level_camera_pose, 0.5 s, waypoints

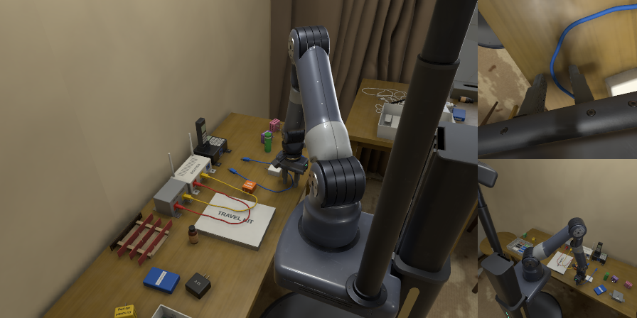R 159 868 995, 0 100 1, -85 0 53, 34. Base. Camera 894, -3 60 80, 100 4 0
R540717499500600501415500553034 B500500500

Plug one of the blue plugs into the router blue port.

R525705505500600501400500510034
